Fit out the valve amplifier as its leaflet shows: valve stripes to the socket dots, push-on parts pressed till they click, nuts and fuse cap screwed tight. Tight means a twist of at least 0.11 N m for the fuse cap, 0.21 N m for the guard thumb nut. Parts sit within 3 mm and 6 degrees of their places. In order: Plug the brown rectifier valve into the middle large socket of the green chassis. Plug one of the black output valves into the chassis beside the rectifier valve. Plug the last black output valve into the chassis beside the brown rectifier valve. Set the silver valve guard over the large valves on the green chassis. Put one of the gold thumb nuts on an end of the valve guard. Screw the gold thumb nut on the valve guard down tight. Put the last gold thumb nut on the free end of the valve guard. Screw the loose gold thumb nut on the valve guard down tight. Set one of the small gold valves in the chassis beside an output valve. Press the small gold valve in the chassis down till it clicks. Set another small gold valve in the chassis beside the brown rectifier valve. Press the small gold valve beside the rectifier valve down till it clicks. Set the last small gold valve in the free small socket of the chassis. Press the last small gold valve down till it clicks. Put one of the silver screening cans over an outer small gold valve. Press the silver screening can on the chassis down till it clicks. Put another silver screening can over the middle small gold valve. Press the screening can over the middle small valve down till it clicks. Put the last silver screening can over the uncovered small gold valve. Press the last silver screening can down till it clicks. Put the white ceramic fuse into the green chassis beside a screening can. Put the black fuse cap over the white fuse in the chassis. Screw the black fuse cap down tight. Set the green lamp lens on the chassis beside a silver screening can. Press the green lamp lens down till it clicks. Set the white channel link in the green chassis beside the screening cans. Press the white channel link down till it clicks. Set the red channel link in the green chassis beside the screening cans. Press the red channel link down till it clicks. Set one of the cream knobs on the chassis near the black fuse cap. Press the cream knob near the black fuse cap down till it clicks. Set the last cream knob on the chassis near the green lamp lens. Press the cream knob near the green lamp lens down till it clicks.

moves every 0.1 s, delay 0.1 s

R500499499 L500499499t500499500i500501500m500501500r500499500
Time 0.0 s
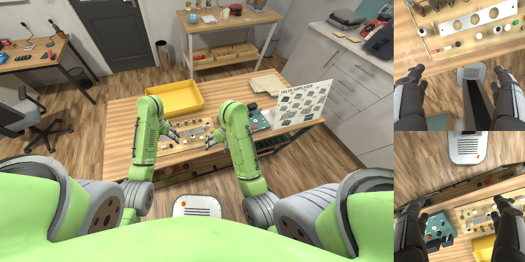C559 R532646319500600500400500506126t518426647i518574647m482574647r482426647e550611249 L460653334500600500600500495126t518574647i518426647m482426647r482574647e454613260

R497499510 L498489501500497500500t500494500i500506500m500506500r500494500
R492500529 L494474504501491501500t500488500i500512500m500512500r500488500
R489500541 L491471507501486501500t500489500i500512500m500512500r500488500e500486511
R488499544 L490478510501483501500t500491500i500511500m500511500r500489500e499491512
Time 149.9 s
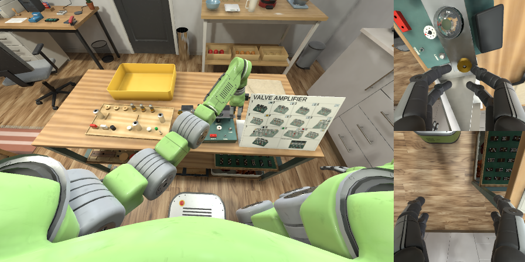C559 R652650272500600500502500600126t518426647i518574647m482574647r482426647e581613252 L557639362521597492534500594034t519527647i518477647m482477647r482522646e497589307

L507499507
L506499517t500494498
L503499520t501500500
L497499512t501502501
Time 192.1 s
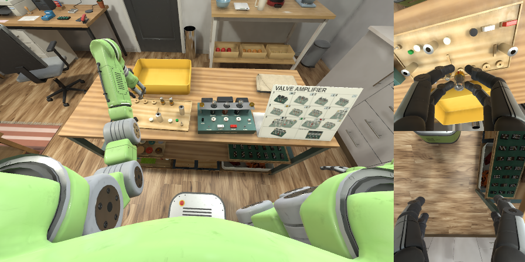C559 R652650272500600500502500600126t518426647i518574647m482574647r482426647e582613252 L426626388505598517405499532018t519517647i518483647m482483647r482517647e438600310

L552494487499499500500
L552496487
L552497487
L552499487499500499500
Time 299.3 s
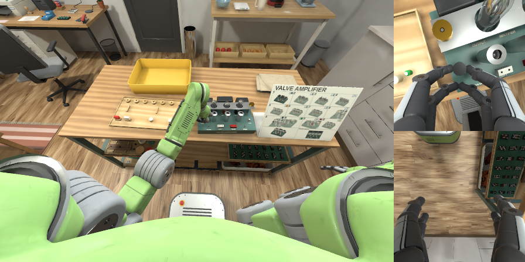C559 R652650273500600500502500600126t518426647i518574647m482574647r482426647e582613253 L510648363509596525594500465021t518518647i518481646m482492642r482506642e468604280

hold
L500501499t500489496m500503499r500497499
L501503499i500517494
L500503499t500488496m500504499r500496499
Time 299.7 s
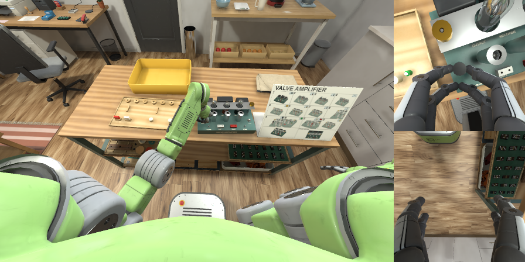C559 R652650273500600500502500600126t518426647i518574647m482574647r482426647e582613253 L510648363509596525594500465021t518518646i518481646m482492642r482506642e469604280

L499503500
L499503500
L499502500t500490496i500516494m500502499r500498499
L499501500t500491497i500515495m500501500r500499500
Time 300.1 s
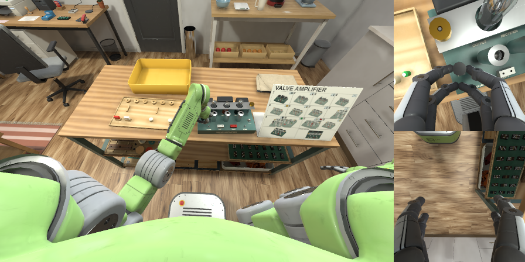C559 R652650273500600500502500600126t518426647i518574647m482574647r482426647e582613253 L510650363509596525594500465020t518518647i518481646m482493643r482506642e469604281

Li500514495m500500499r500500499
L498500499i500513495m500499500r500501500
L498500498t500492497i500513496
Lt500491497i500513495
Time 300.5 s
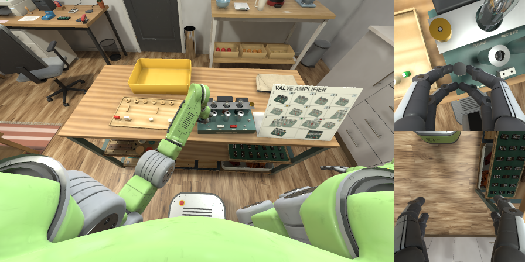C559 R652650273500600500502500600126t518426647i518574647m482574647r482426647e582613253 L510650363509596525594500465021t518518647i518482646m482492643r482507642e469605281

L498501498500500501500t500490497i500515495m500502500r500498500
L499501497m500503499r500497499
Lt500489496i500515494
L500499499t500490496i500514495m500502499r500499499
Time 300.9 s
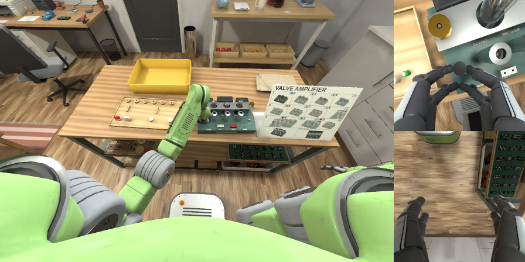C559 R652650273500600500502500600126t518426647i518574647m482574647r482426647e582613253 L510650362508596525593501465021t518518647i518482646m482492643r482506643e469605280

L501499499t500491497i500513496m500500499r500501500
Lt500492497i500512496m500499500
L500499500
hold
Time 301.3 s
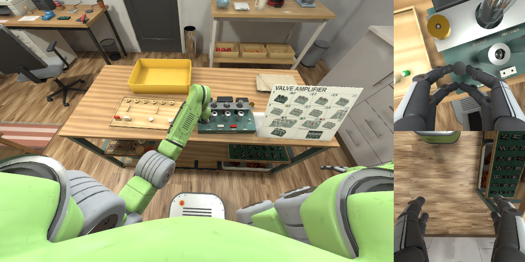C559 R652650273500600500502500600126t518426647i518574647m482574647r482426647e582613253 L510650362508596525594501465021t518518647i518481647m482492642r482507643e469605280

L500499501t500491497i500514495m500501500r500499500
hold
L499500500
L498500499
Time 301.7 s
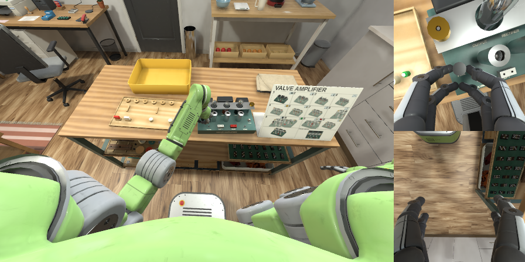C559 R652650273500600500502500600126t518426647i518574647m482574647r482426647e582613253 L510650363508597525594501465021t518518647i518481647m482492643r482507643e469605281

L498501498
Lt500492497i500513495m500499500r500501500
hold
Lt500493498i500512496
Lt500492497
Lt500494498i500510497m500501500r500499500
Lt500498499i500504499
Lt500501500i500499500m500499500r500501500
Lt500501500i500499500m500498500r500502500
Lt500502500i500498500m500497500r500503500
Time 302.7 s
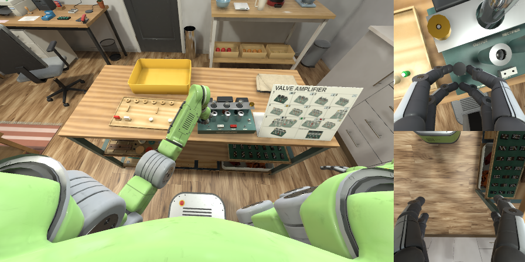C559 R652650273500600500502500600126t518426647i518574647m482574647r482426647e582613253 L510651363508596525594501465023t518519647i518480647m482491643r482507643e469605280

Lt500502500i500498500m500497500r500503500
Lt500503500i500497500m500496501r500504501
Lm500496501r500504501
Lt500501500i500500499m500494502r500508502
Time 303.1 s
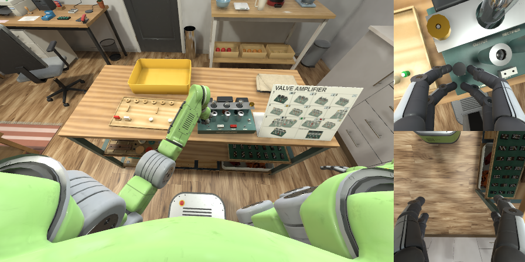C559 R652650273500600500502500600126t518426647i518574647m482574647r482426647e582613253 L510651363508596525593501465028t518522647i518478647m482488643r482510643e469605280

Li500501500m500493503r500508503
L499499499501501499500m500494503r500508503
L498500499502505498500m500495502
L497501500504509497500r500503501
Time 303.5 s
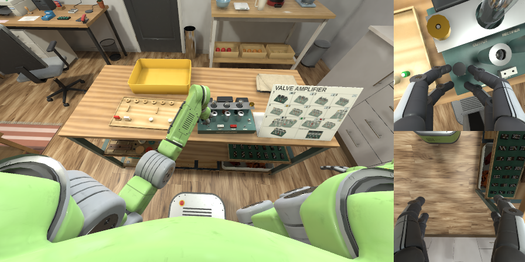C559 R652650273500600500502500600126t518426647i518574647m482574647r482426647e582613253 L510651363509596525593501464029t518523647i518478647m482481646r482519646e469605280

L497500500505511497500r500502500
L496501500505511497500
L496501500505511497500m500499500
L498501501505511497500
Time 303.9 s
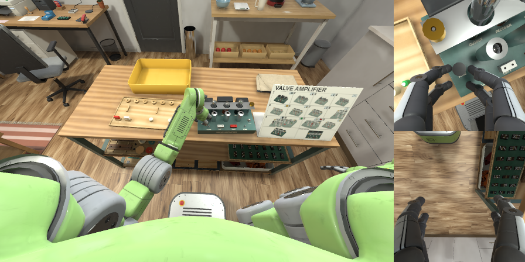C559 R652650273500600500502500600126t518426647i518574647m482574647r482426647e582613253 L509651363517594529587500450029t518523647i518478647m482479647r482522647e466608277

L502500506504507498500
L505500510
L498500510
L490500506
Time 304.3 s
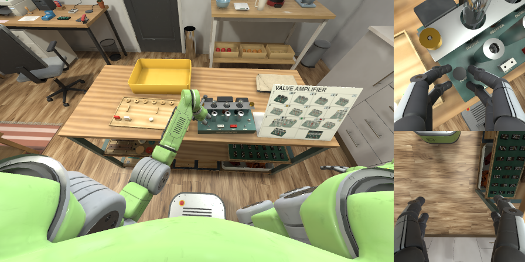C559 R652650273500600500502500600126t518426647i518574647m482574647r482426647e582613253 L511652366523592532581500442029t518523647i518478647m482478647r482522647e465609277

L490499498
L495498492
L495499489t500497499
L493499489t500496498
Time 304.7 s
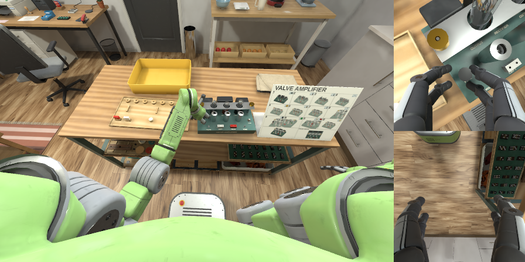C559 R652650272500600500502500600126t518426647i518574647m482574647r482426647e582613252 L508652366523592532581500442032t519526648i518478647m482478647r482522647e464609276

L490499492t499495498
L490500494t499494498
Re501499500 L496500492t499493498e498507495
L505499489t500493498
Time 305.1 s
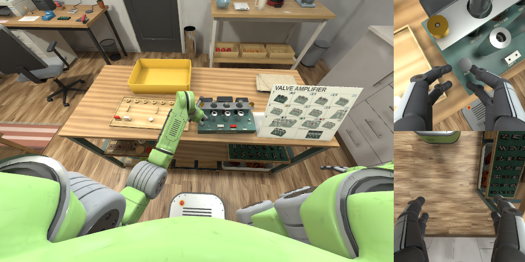C559 R652650273500600500502500600126t518426647i518574647m482574647r482426647e582613253 L505652363523592532581500442032t518526647i518478647m482478647r482522647e462610273

L512499489t500495499
L514499493t501501501
L509500500t500503501
L503500506
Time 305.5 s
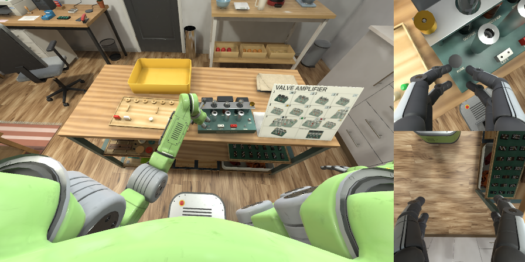C559 R652649273500600500502500600126t518426647i518574647m482574647r482426647e582612253 L509651359523592532581500442027t518519646i518476647m482478647r482522647e463611271

L503500509
L506499510i500505499
L509499507i500506498
L509499504i500507498
